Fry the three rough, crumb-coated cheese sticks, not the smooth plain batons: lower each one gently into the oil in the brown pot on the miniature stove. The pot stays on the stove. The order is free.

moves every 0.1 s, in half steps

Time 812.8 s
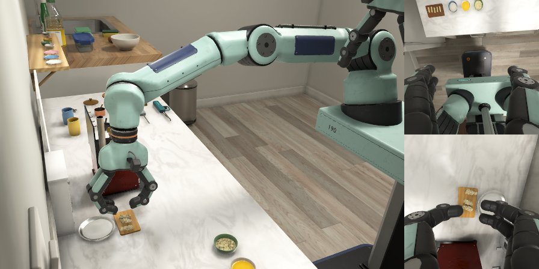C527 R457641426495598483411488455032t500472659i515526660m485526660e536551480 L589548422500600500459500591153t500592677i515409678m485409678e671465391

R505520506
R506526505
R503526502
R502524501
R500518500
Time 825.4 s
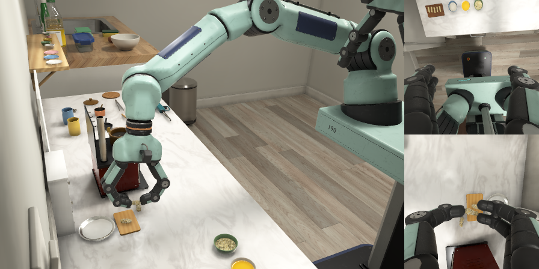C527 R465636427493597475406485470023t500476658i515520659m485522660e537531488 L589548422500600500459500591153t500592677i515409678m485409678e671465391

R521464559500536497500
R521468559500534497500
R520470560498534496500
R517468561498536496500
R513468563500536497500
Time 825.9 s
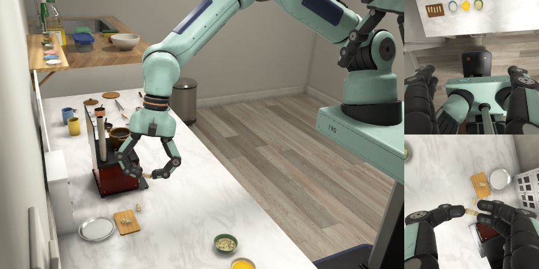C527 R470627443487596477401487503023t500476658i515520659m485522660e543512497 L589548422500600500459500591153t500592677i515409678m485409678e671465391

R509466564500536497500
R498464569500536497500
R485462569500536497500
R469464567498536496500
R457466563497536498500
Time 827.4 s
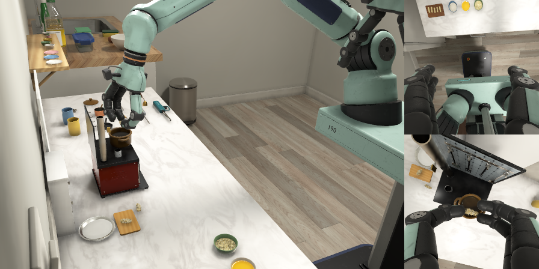C527 R446610481475596488435492575023t500476658i515520659m485522660e544508505 L589548422500600500459500591153t500592677i515409678m485409678e671465391

hold
R500500500
R500502500
R501514498
R504526498499502502500
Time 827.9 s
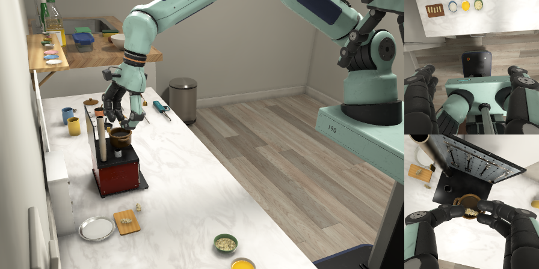C527 R446610481475596488435492575023t500476658i515520659m485522660e543509505 L589548422500600500459500591153t500592677i515409678m485409678e671465391

R503526500
R502518501
hold
hold
hold
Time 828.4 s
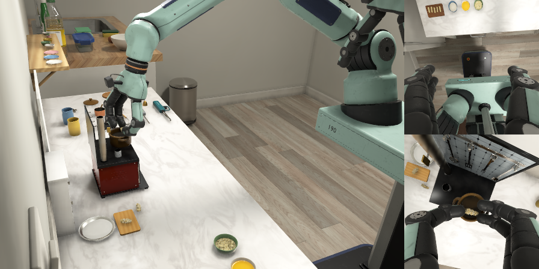C527 R446615481474596488435492576023t500476658i515520659m485522660e543510505 L589548422500600500459500591153t500592677i515409678m485409678e671465391

Rt500501500
Rm500499500
Rt500499500m500501500
Ri500501500
Rt500498500i500502500m500502500
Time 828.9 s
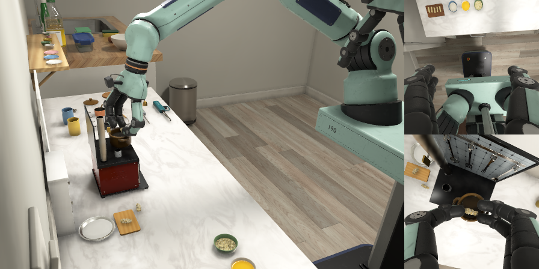C527 R446615481474596488435492576023t500475658i515520659m485522660e543510505 L589548422500600500459500591153t500592677i515409678m485409678e671465391

Rt500498500m500502500
Rt500496500i500504500m500504500
Ri500504500m500504500
hold
Ri500503500m500502500
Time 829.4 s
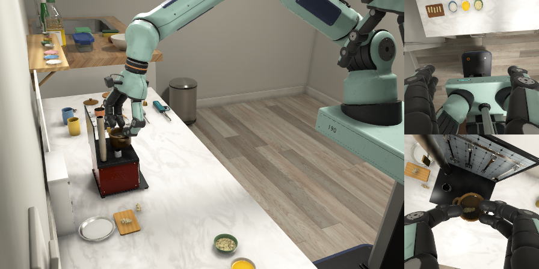C527 R446615481474596488435492576031t500471658i515524659m485526660e543510505 L589548422500600500459500591153t500592677i515409678m485409678e671465391

hold
hold
hold
hold
R502488494
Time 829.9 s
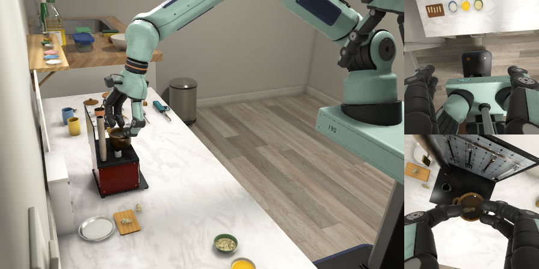C527 R446615481474596488435492576034t500471658i515526659m485527660e543510505 L589548422500600500459500591153t500592677i515409678m485409678e671465391

R509476484i500501500
R521476466503504500500i500501501
R533486447503508500500
R544502426504510501500
R550514415504512501500
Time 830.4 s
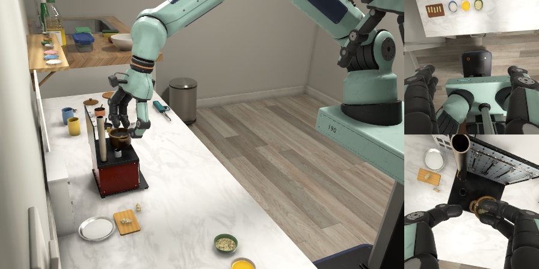C527 R453612470474596491439491579034t500471658i515527660m485527660e548505496 L589548422500600500459500591153t500592677i515409678m485409678e671465391

R550524408504512501500
R546532407506512502500
R536546409506512502500
R524560413504512501500
R514572423503512500500
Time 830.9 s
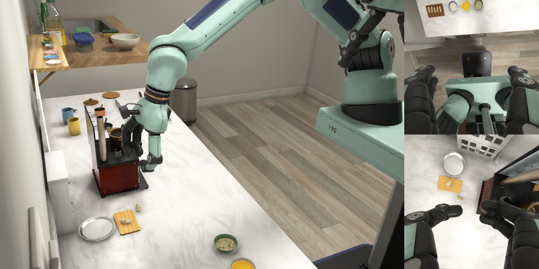C527 R463620448472596498448487584034t500471658i515527660m485527660e555510474 L589548422500600500459500591153t500592677i515409678m485409678e671465391

R507580438503510500500
R500578457502506501500
R495570476500504503500
R492554497500502503500
R494538508
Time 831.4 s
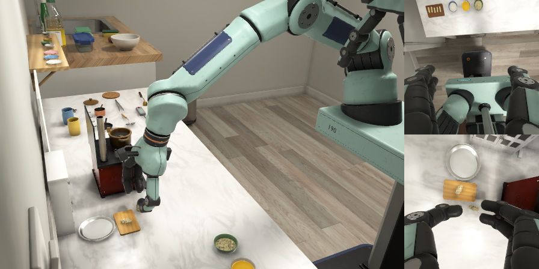C527 R464641436471596502454484587034t500471658i515527660m485527660e553526463 L589548422500600500459500591153t500592677i515409678m485409678e671465391

R494518508500500500500
hold
hold
hold
R497512508499504502500
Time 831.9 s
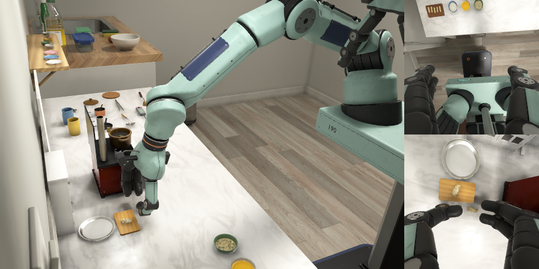C527 R463644437471596502454484588034t500471658i515527660m485527660e552528463 L589548422500600500459500591153t500592677i515409678m485409678e671465391

R495524514499506502500
R496528512
R496522505500502500500
R499512502
hold
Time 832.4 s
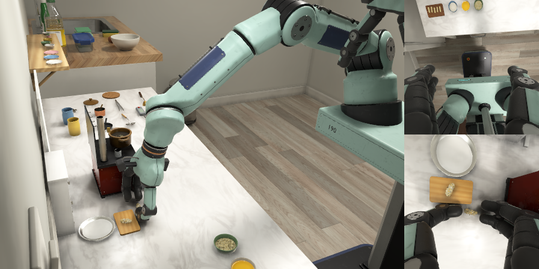C527 R462649439471596503457484589034t500471658i515527660m485527660e550532463 L589548422500600500459500591153t500592677i515409678m485409678e671465391

R500500500
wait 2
R500502500
hold
R500504500
R500504500
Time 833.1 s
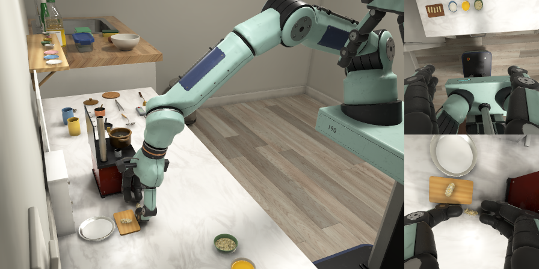C527 R462650439471596503457484589034t500471658i515527660m485527660e550532463 L589548422500600500459500591153t500592677i515409678m485409678e671465391

R500504500
R500504500
R500506500
R499508502t500500501
R500500500
hold
Rt500499502
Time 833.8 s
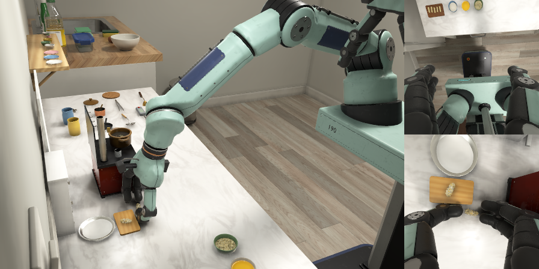C527 R462650439471596503457485589033t500471658i515527660m485527660e550532463 L589548422500600500459500591153t500592677i515409678m485409678e671465391

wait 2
R499502502
Rt500502500i500497500m500497500
Rt500505500i500495500m500495500
Ri500495500m500495500
Ri500495500m500495500
Rt500503500i500495500m500495500
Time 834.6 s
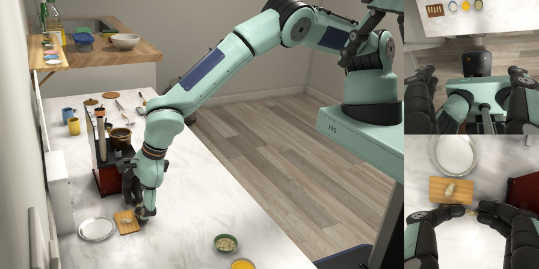C527 R462650439471596503457484589023t500476659i515522660m485522660e550532463 L589548422500600500459500591153t500592677i515409678m485409678e671465391

hold
Rt500498500i500500499m500499500
Rt500499499i500500499m500499499
hold
Rt500502499i500498500m500497499
Rt500502500
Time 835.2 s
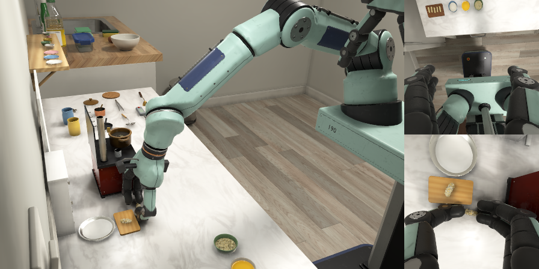C527 R462651439471596503457484589022t500476658i515519659m485521660e550533463 L589548422500600500459500591153t500592677i515409678m485409678e671465391

hold
hold
R502490497
R505478494
R506460492
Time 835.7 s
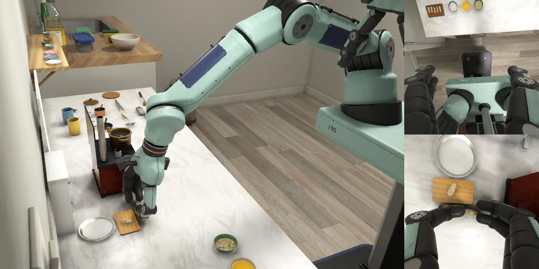C527 R463647438471596503457484589021t500476658i515518659m485520661e551531463 L589548422500600500459500591153t500592677i515409678m485409678e671465391

R510448493500498500500
R512430501500496500500
R513416515498494499500
R509410534498492496500
R500412553498490496500
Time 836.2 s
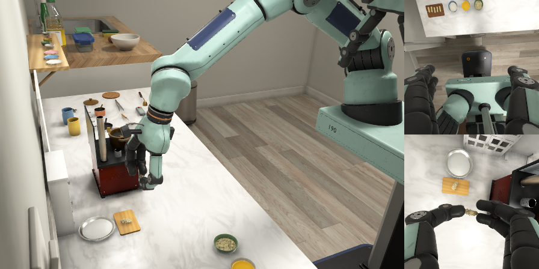C527 R465627442472596500452486587021t500476658i515518659m485520661e555515468 L589548422500600500459500591153t500592677i515409678m485409678e671465391

R486424567498490496500
R475438579498490493500
R459454584498488493500
R446466587496486495500
R440472582496486495500
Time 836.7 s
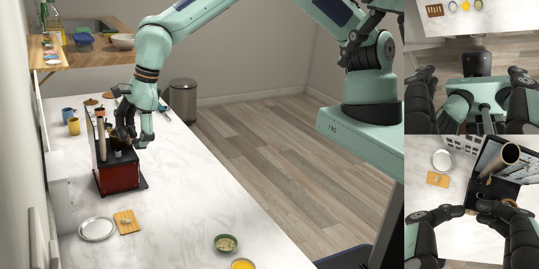C527 R456613464476597495442490581021t500476658i515518659m485520661e550506488 L589548422500600500459500591153t500592677i515409678m485409678e671465391

R439474577498488496500
R447480566498490496500
R456488554498492496500
R465498539500494497500
R477508523498494499500
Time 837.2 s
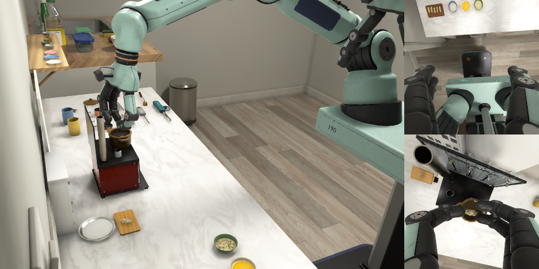C527 R443609478481598491435494576021t500476658i515518659m485520661e541514500 L589548422500600500459500591153t500592677i515409678m485409678e671465391

R490510510
hold
hold
hold
R498512499
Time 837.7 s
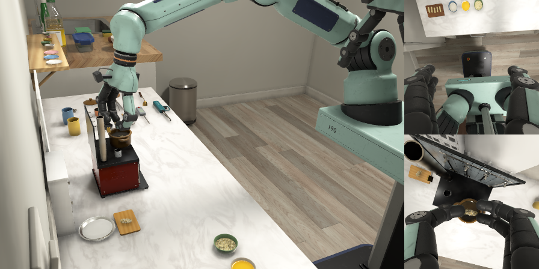C527 R443610479481598491434494575021t500476658i515518659m485520661e540516501 L589548422500600500459500591153t500592677i515409678m485409678e671465391

R497524498501502498500
R497526498
R498518499
R500508500
hold
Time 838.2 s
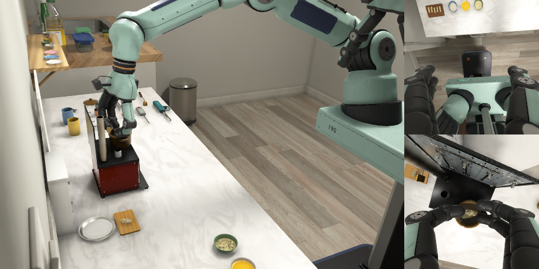C527 R442615479481598491435494576021t500476658i515518659m485520661e538519500 L589548422500600500459500591153t500592677i515409678m485409678e671465391

hold
Rm500498499
Rt500501500m500499500
Rt500499500m500501500
Ri500501500
Rt500498500i500502500m500501500
Rt500497500i500505500m500504500
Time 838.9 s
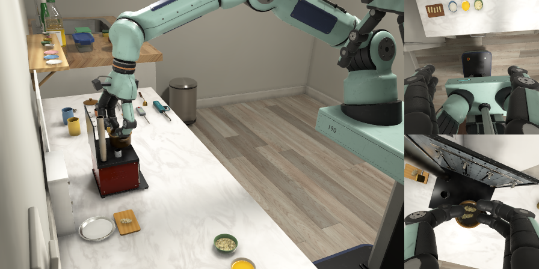C527 R442615479481598491435494576022t500475659i515519659m485521661e538519500 L589548422500600500459500591153t500592677i515409678m485409678e671465391

Rt500495500i500509501m500507500
Rt500496500
Rt500498500m500503499
Ri500502500
hold
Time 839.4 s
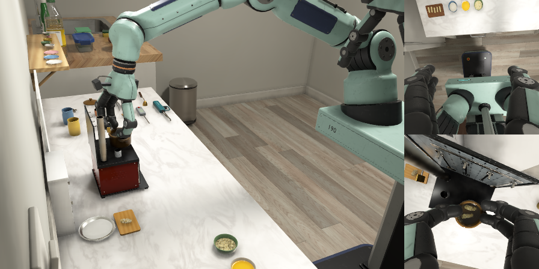C527 R442615479481598491435494576034t500471659i515527660m485527660e538519500 L589548422500600500459500591153t500592677i515409678m485409678e671465391

hold
hold
hold
R508488496500496500500
R514478491500492500500
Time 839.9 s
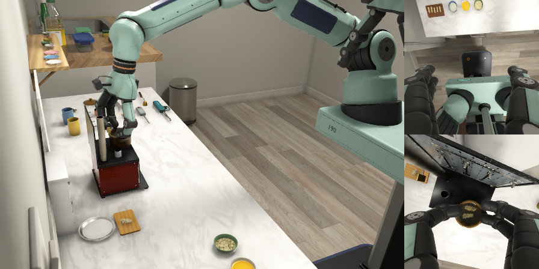C527 R443615479481598491434494575034t500471659i515527660m485527660e539518500 L589548422500600500459500591153t500592677i515409678m485409678e671465391

R529476482502486501500
R543486473502478501500
R554494466500472500500
R563502460500468500500
R568512457500464500500
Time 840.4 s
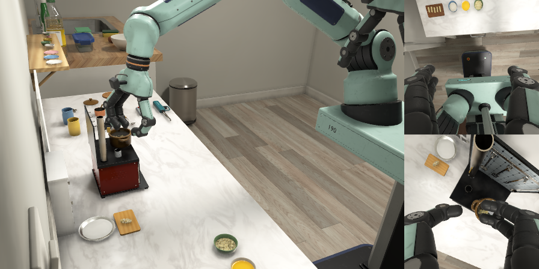C527 R455611471482598488420493559034t500471659i515527660m485527660e545507501 L589548422500600500459500591153t500592677i515409678m485409678e671465391

R570518451500462500500
R566526447500462500500
R558534441500464500500
R541542436501464498500
R522544431500462500500
